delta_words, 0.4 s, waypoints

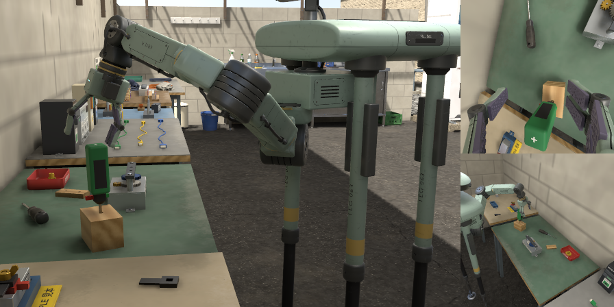R -325 209 1199, -35 93 -6, 82 34 46, 90. Base. Camera 444, 0 21 98, 100 0 0

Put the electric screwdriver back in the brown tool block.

R left 1 up 27 away 8 tipnear 2 tipleft 9 B500500500
